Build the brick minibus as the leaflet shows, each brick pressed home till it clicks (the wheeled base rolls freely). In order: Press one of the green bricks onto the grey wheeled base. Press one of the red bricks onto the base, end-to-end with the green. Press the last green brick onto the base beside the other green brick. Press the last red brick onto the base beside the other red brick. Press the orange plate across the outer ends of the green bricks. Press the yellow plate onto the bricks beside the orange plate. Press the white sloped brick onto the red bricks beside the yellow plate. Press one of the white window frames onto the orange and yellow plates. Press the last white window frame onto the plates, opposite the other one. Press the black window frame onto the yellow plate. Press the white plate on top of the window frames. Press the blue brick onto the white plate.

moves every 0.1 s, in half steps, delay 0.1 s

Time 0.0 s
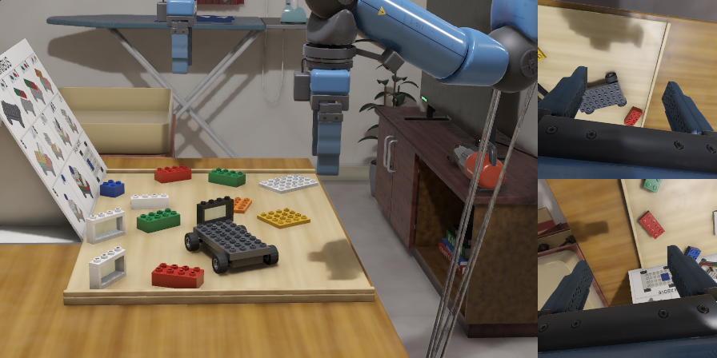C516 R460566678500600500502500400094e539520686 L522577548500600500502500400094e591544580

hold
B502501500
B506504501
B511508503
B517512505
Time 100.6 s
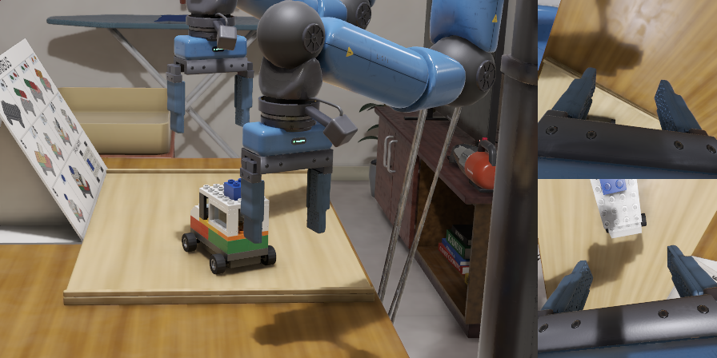C516 R481571572500600500412500452094e531533630 L508587501500600500412500452074e566545553

done
